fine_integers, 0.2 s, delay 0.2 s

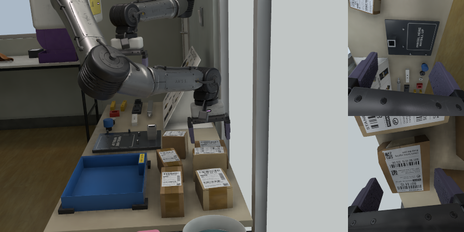R 438 -300 86, 7 0 -100, -100 2 -7, 94. L 198 -139 268, 0 -3 -100, -99 15 0, 94. Base. Camera 319 -1421 496, 1 96 -29, 100 -3 -5
43835,-29971,8602,-21669,22084,-759,9400,19837,-13912,26840,20338,-23634,367,9400,0,0,0

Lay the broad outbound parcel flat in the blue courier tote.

43884,-29937,6773,-21521,21930,-1067,9400,19829,-13930,26845,20341,-23632,371,9400,0,26,0
